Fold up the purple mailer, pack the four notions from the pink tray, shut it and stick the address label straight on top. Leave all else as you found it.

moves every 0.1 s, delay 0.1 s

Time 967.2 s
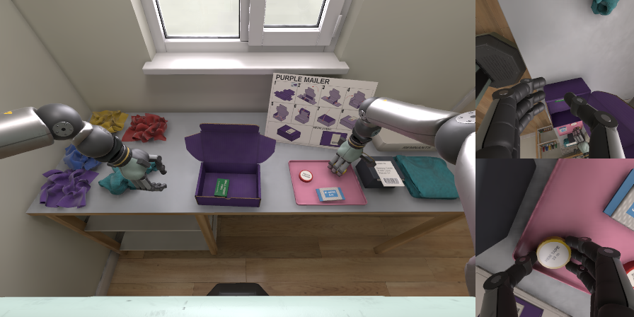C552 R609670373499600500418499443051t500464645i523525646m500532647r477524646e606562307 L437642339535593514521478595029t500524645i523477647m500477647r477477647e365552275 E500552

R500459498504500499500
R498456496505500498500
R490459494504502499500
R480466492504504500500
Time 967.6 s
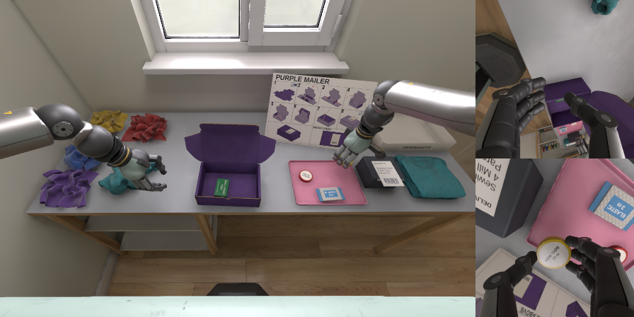C552 R605652372501600507417505444051t500464645i523525646m500532647r477524646e616550301 L437642339535593514521478595029t500524645i523477647m500477647r477477647e365552275 E500552

R466478488503507500500e505486494
R455487484501509501500
R444494482501511502500
R439499479500513502500
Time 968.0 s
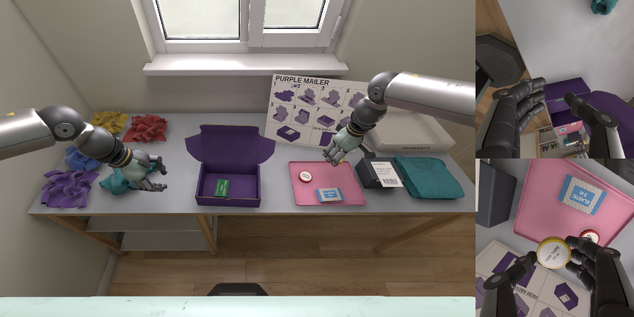C552 R588648366501600509411505455051t500464645i523525646m500532647r477524646e619548299 L437643339535593514521478595029t500524645i523477647m500477647r477477647e365553275 E500552

R438500478500513503500
R437499479500512503500e482503515 Le500500502
R438499479500512503500e476501518
R438499479500513503500 Le501502502
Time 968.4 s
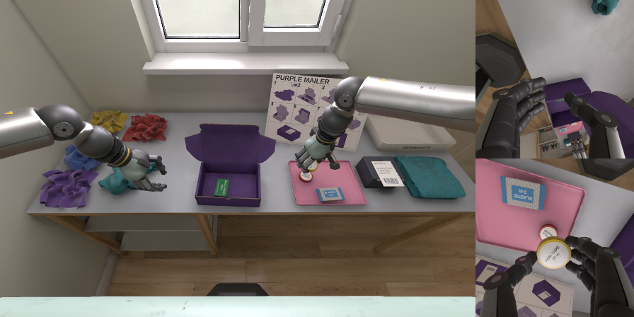C552 R557647356499600510403502475051t500464645i523525646m500532647r477524646e612548305 L437642339535593514521477595029t500524645i523477647m500477647r477477647e365552275 E500552

R439499481500512503500
R439501482499511502500
R441500487499510501500
R443500490499509501500e455504520
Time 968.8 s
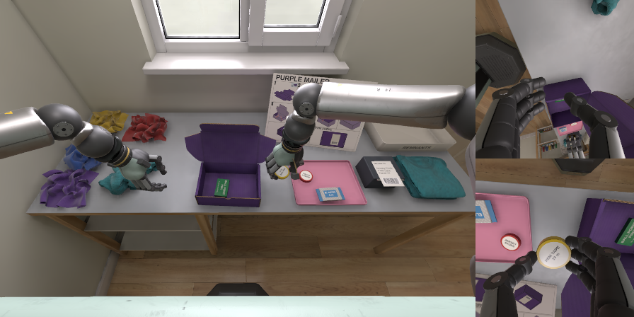C552 R530647350498600509400499491051t500464645i523525646m500532647r477524646e596551314 L437643339535593514521478595029t500524645i523477647m500477647r477477647e365552275 E500552

R445500494498507501500e450493519
R446500498498505500500e446493517
R447500501498504500500e446499513
R449501502497503500500e444496508
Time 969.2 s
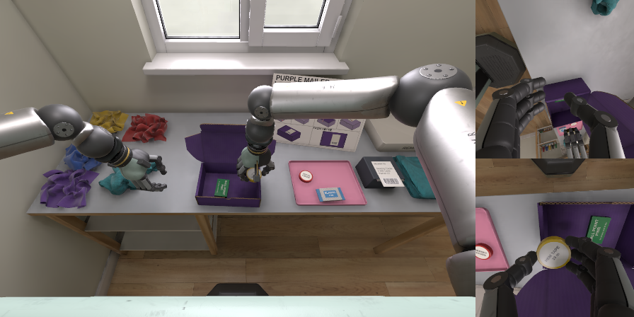C552 R506648349499600505400499499051t500464645i523525646m500532647r477524646e574550321 L437643339535593514521478595029t500524645i523477647m500477647r477477647e366552275 E500552

R451502504497503500500e443497504
R456504504498503500500e447505500
R463510503498502500500 Le501502501
R474518502499501500500
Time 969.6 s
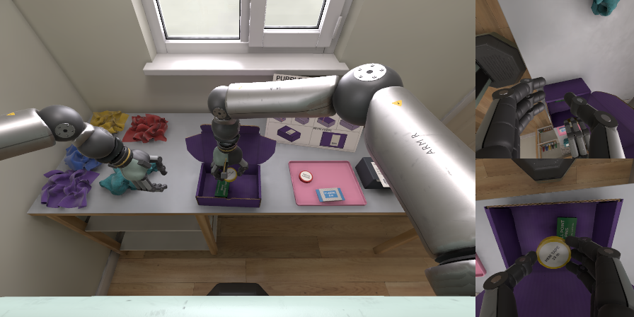C552 R488653351500600500400500503051t500464645i523525646m500532647r477524646e551551321 L437643339535593514521478595029t500524645i523477647m500477647r477477647e366552275 E500552

R486527500499501500500e474518496
R494530500
R499532499
R500529499
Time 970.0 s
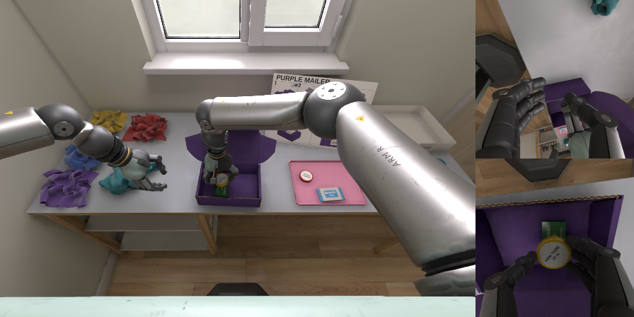C552 R485664351500600499400500504051t500464645i523525646m500532647r477524646e543560319 L437643339535593514521478595029t500524645i523477647m500477647r477477647e366552275 E500552

R501522499
R501515498
R502507499
R501501499501500500500
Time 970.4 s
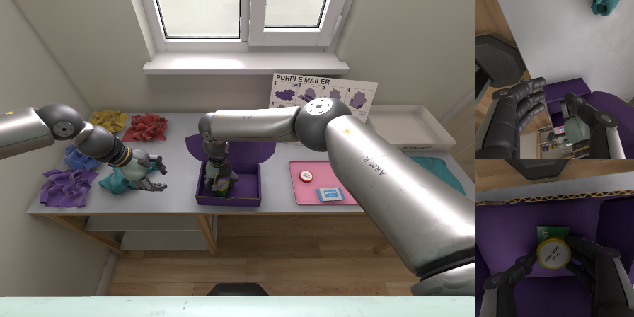C552 R485671351500600499400500504051t500464645i523525646m500532646r477524646e542565318 L437643339535593514521478595029t500524645i523477647m500477647r477477647e366552275 E500552

hold
hold
R501500499t500508499i500498500m500491499
R501499499t500503500i500499500m500497500r500499500
R501497499t500499500i500501500m500501500r500501500
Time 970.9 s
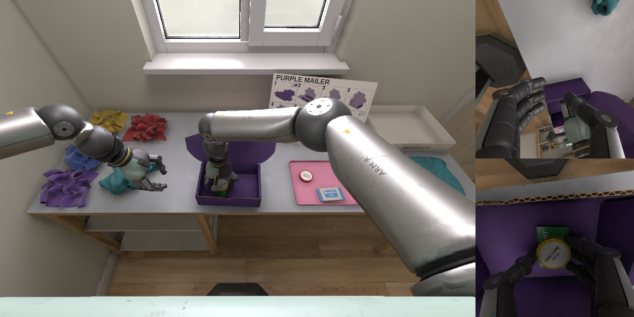C552 R485671351500600500400500504052t500463645i523525646m500532647r477524646e542564319 L437643339535593514521478595029t500524645i523477647m500477647r477477647e366553275 E500552

R502494499
R503482498t500499500i500501500m500501500r500502500
R505469498t500499500i500501500m500501500
R507462498t500497500i500503500m500503500r500503500
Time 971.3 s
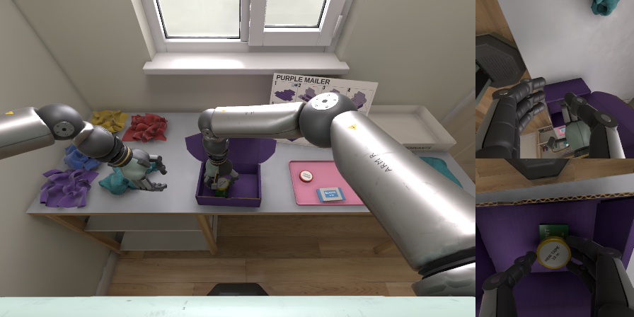C552 R485664351500600500400500504055t500462645i523526646m500534647r477525646e545560320 L437643339535593514521478595029t500524645i523477647m500477647r477477647e366552275 E500552

R511462498t500493500i500509500m500507500r500509500
R519467498t500491500i500515501m500509500r500516501e520475504
R529474498501500500500t500489500i500517501m500511500r500518501e530475504
R540483497502500501500t500488500i500516500m500511500r500517500e542481502
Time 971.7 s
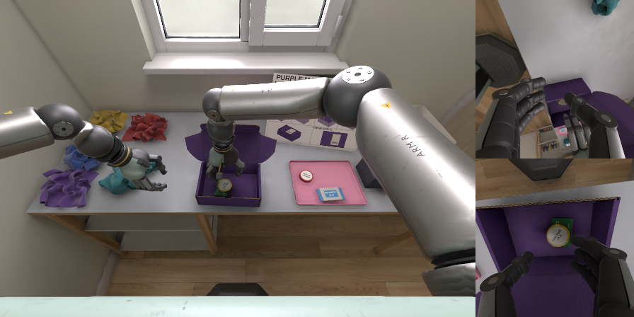C552 R493649351500600502400500504071t500454645i523539647m500542647r477539647e556548321 L437642339535593514521478595029t500524645i523477647m500477647r477477647e366552275 E500552

R549490496503500501500t500489500i500513500m500510500r500513500
R556496496503501501500t500493500
R560499497503501501500t500498500
R560499501503500501500
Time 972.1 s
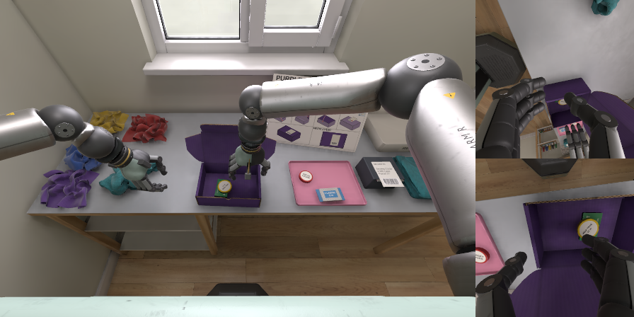C552 R520648350498600508400498504089t500445645i523551647m500552647r477551647e580546319 L437643339535593514521478595029t500524645i523477647m500477647r477477647e365553275 E500552

R559499506502499500500t500501500
R560499512501500499500
R559500517501500499500
R559501520
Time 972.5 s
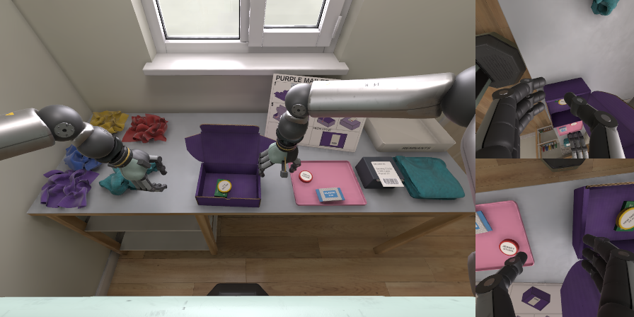C552 R543648356498599510400498504088t500446645i523552647m500552647r477551647e600545312 L437643339535593514521478595029t500524645i523477647m500477647r477477647e365553275 E500552

R556502520499500499500
R550506516498501498500
R541512510496500499500
R532517504494500499500
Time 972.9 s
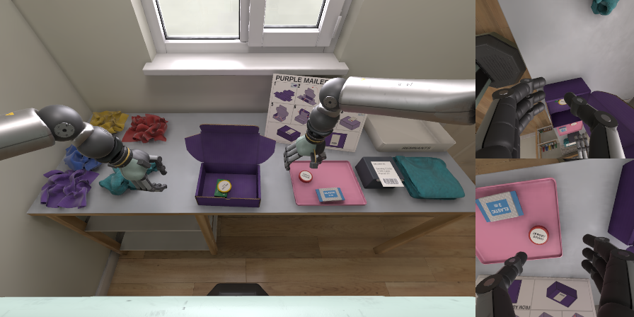C552 R564651363500600506400499504088t500446645i523552647m500552647r477552647e608547307 L437643339535593514521478595029t500524645i523477647m500477647r477477647e365553275 E500552

R525518501494500499500
R515512499496500500500 L500499499
hold
hold
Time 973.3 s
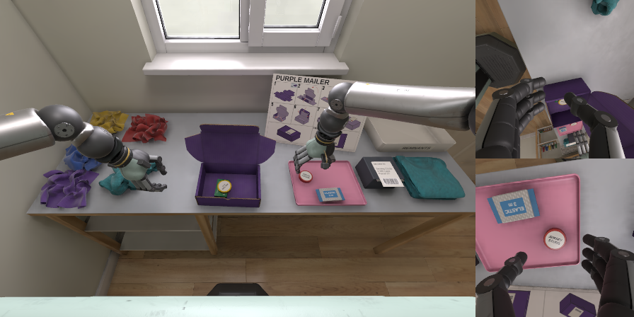C552 R571657363500600500400500504088t500446645i523552647m500552647r477552647e607550308 L437643339535593514521478595029t500524645i523477647m500477647r477477647e365553275 E500552

hold
R500514500t500502500i500499500m500499500r500499500e493506505
R500529501500500501500t500506500i500496500m500495500r500496500e490515506
R500532500t500509500i500492500m500492500r500492500e491521505
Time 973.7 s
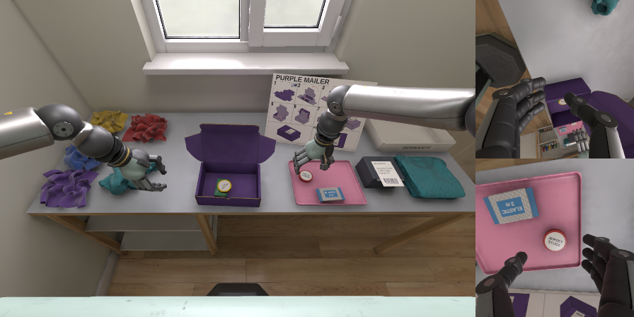C552 R571664363499600499400499504084t500449645i523550647m500550647r477550647e606552309 L437642339535593514521478595029t500524645i523477647m500477647r477477647e365553275 E500552

R500529501501500501500t500511500i500489500m500489500r500489500e491518505
R501525499t500509500i500489500m500489500r500489500
R501517499i500489500m500488500r500489500
R500508499t500505500i500488500m500488500r500488500
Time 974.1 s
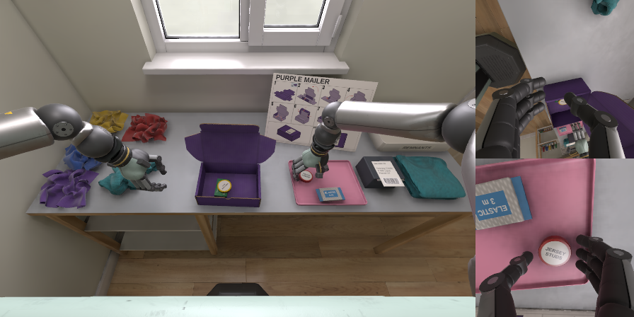C552 R571674363498600500400498504062t500458645i523537647m500537647r477537647e603558310 L437642339535593514521478595029t500524645i523477647m500477647r477477647e365552275 E500552

Rt500506500i500488500m500488500r500488500
Rt500508500i500495500m500495500r500495500
Ri500495500m500499500r500495500
Rt500502499i500499499m500498499r500499499
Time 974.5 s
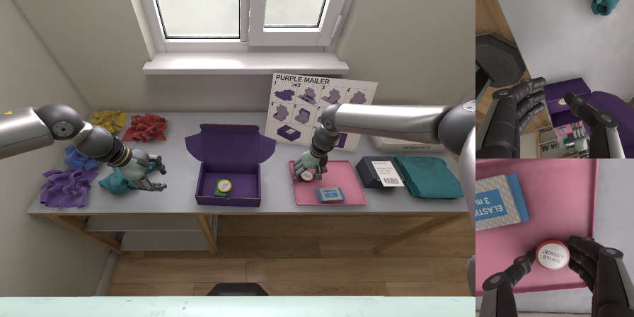C552 R571674364498600500400498504053t500462646i523530647m500532647r477529647e603559310 L437642339535593514521478595029t500524645i523477647m500477647r477477647e365552275 E500552

R500500499t500505499i500497499m500494499r500497499
Rt500508498i500496499m500491498r500496499
Rt500510498i500496499r500496499
Rt500511498i500495499m500490498r500495499
Rm500489498
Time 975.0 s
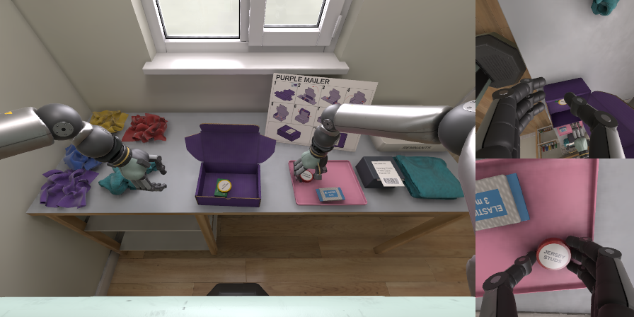C552 R571674364498600500400498504051t500463645i523525645m500532647r477525646e603559310 L437642339535593514521478595029t500524645i523477647m500477647r477477647e365552275 E500552

R500498499i500497500m500488498r500496500
R500487499
R500473499501500500500
R500461498504500500500
R500457497505499500500
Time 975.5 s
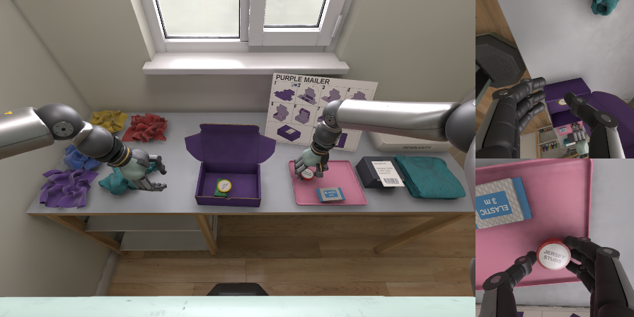C552 R571664363499600503400499504051t500463645i523524646m500532647r477524646e607553308 L437642339535593514521478595029t500524645i523477647m500477647r477477647e365552275 E500552

R495459496505495499500
R490466493504490499500e504479496
R480475491503482499500
R472485488502475498500
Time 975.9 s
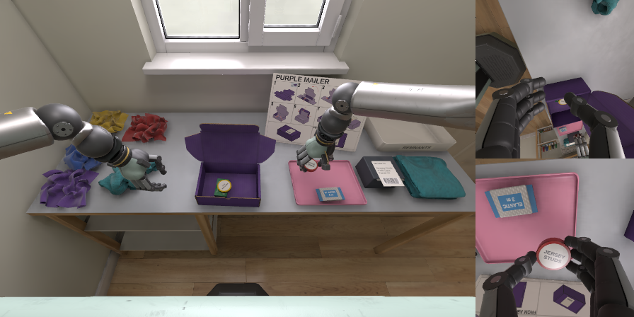C552 R566649361499600510401500487051t500463645i523524646m500532647r477524646e611544305 L437642339535593514521478595029t500524645i523477647m500477647r477477647e365552275 E500552

R466493485501468497500
R462497483500464497500
R460499483500462497500e476493514
R459499483500462497500e474491514
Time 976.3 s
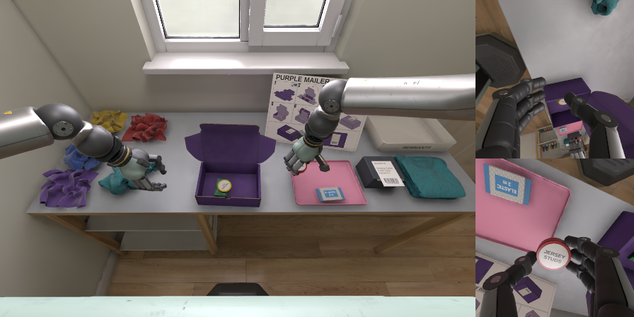C552 R552647356498599510417504445051t500463645i523524646m500532647r477524646e604540309 L437642339535593514521478595029t500524645i523477647m500477647r477477647e365552275 E500552

R459499484500464497500e472494514
R460499486500466497500e469495514
R458499490499469498500e465496514
R455500493498474498500e457499515
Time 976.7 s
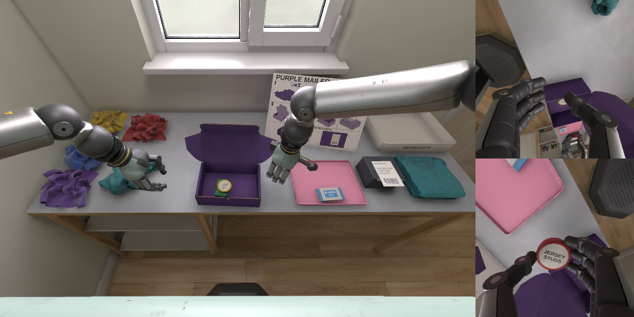C552 R533647349498600509458507410051t500463645i523524646m500532647r477524646e591538315 L437643339535593514521478595029t500524645i523477647m500477647r477477647e365553275 E500552

R453501497497479498500e453500514
R454502501496484498500
R459506502496488498500
R465511502497491499500
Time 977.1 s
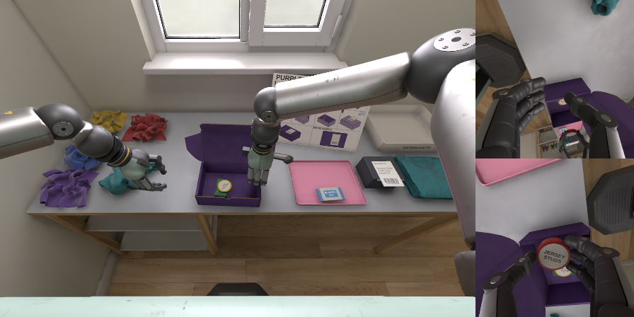C552 R513648349499600503487503401051t500463645i523524646m500532647r477524646e570539320 L437642339535593514521478595029t500524645i523477647m500477647r477477647e366552275 E500552

R476519502498494500500
R485525501499496500500
R493532500
R499534500
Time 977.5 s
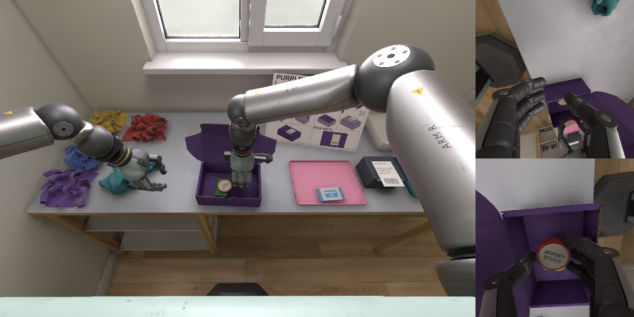C552 R503658349500600500496500400051t500463645i523524646m500532647r477524646e559547322 L437642339535593514521478595029t500524645i523477647m500477647r477477647e366552275 E500552

R501532499
R501528499
R501521499
R501513499
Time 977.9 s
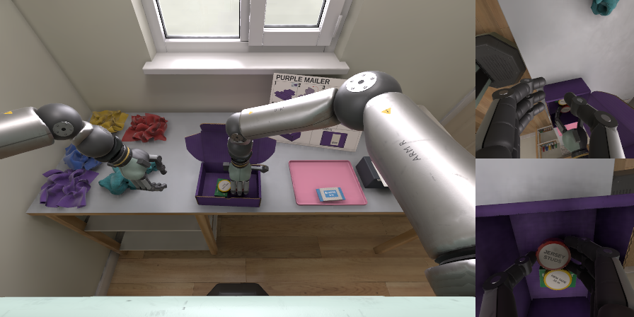C552 R503672350500600500495500400051t500463645i523524646m500532647r477524646e557556321 L437642339535593514521478595029t500524645i523477647m500477647r477477647e366552275 E500552

R501506499
Rt500510499i500498499m500490499r500496498
hold
hold
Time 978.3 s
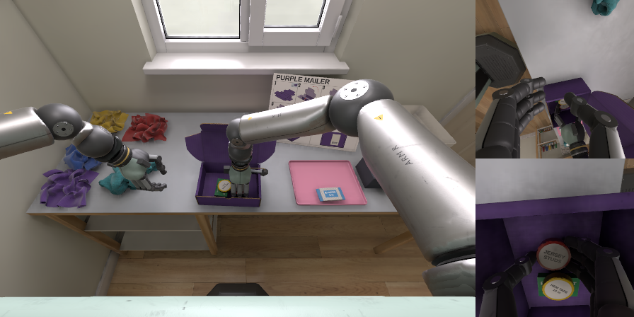C552 R503674350500600500496500400051t500463645i523524646m500532647r477524646e556557322 L437642339535593514521477595029t500524645i523477647m500477647r477477647e366552275 E500552

Rt500505500i500499500m500495500r500498500
R501500499t500500499i500500501m500499500r500500501
R501497499t500499500i500501500m500501500r500501501
R500493498i500501500r500501500e496493501
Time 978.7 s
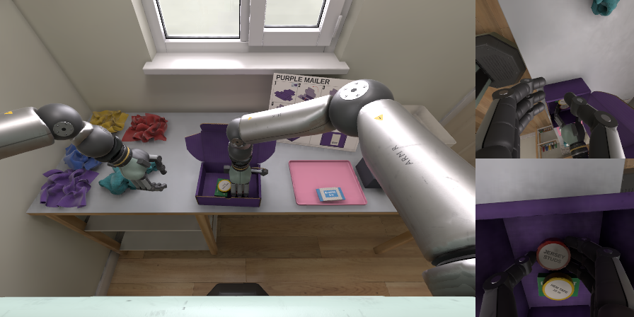C552 R503674350500600500496500400053t500462645i523524646m500532647r477525646e556557321 L437642339535593514521478595029t500524645i523477647m500477647r477477647e366552275 E500552

R499479499t500499500i500502500m500501500r500501500
R497465499i500502500m500501500r500502500
R497458499t500495500i500506500m500505500r500505500
R499458499t500492500i500513501m500508500r500513500
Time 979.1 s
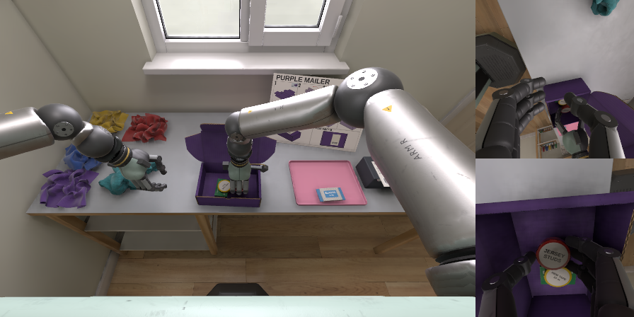C552 R501661350500600500496500400057t500460645i523527646m500534647r477527646e558548322 L437643339535593514521478595029t500524645i523477647m500477647r477477647e366552275 E500552

R508463498501500500500t500489500i500518501m500511500r500518500
R519470497502499500500t500488500i500518501m500511500r500518500
R535480497503499501500t500488500i500516500m500512500r500516500
R550490496504499501500
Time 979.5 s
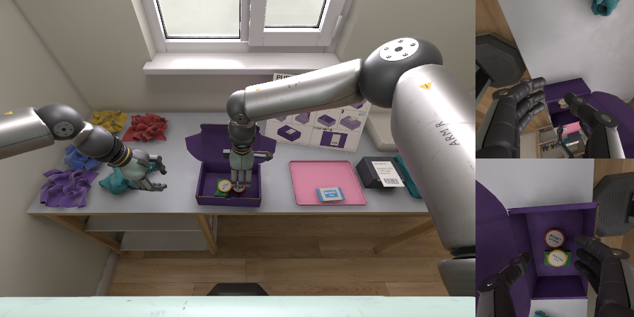C552 R507648349499600503497503400078t500450645i523544647m500545647r477544647e569538320 L437643339535593514521478595029t500524645i523477647m500477647r477477647e366553275 E500552

R559496495504498501500t500496500r500506500e552490489
R564499494504498501500t500499500e554491484
R566499494502498500500t500501500
R566499494501497499500t500502500e556507477
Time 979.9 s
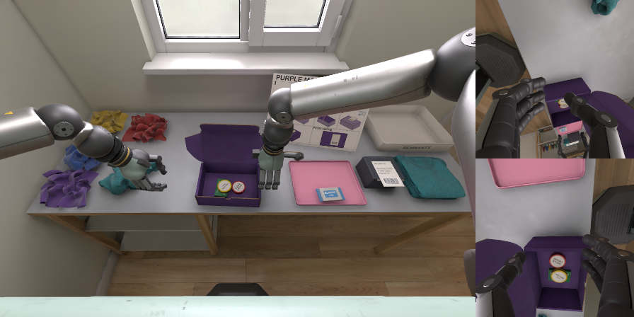C552 R533647348498600510499510400089t500445645i523551647m500552647r477551647e594534313 L437642339535593514521478595029t500524645i523477647m500477647r477477647e365552275 E500552

R566500494500497498500e557517473
R568501493500497498500e551515470
R565501494500497498500e546512467
R562501495499497498500e539511468
